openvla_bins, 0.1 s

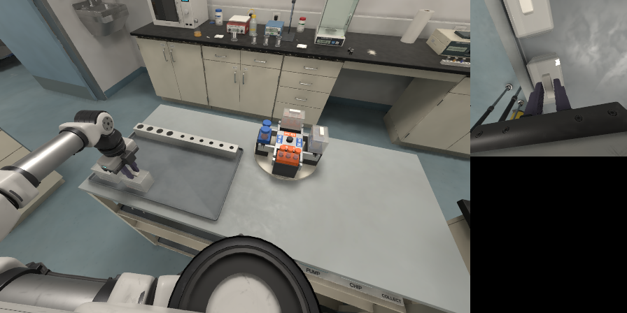R -364 57 640, 0 64 77, 30 -73 61, 19. Base. Head 6 50. Camera 609, 0 -64 -77

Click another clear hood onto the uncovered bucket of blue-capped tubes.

128 128 128 128 128 128 0 128 128 128 128 128
